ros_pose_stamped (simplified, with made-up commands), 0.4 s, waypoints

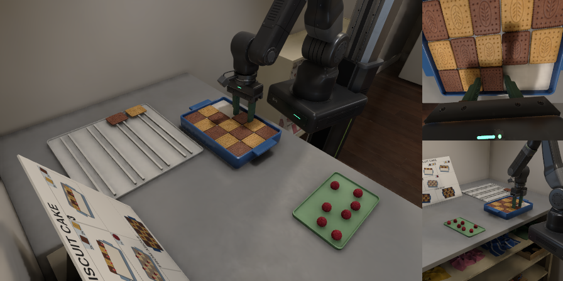R 400 25 900, -2 8 -100, 22 -97 -9, 53. Base. Camera 885 628 1419, -40 -66 -64, -87 49 4
pose: {position: {x: 0.3998, y: 0.0255, z: 0.8996}, orientation: {x: -0.993, y: -0.109, z: 0.004, w: 0.043}}
gripper: {position: 0.0530}
base: {forward: 0.0000, left: 0.0000, turn_left: 0.000}

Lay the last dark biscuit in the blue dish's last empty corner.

pose: {position: {x: 0.4195, y: 0.0132, z: 0.9250}, orientation: {x: -0.993, y: -0.113, z: 0.005, w: 0.043}}
gripper: {position: 0.0600}
base: {forward: 0.0001, left: 0.0000, turn_left: 0.000}
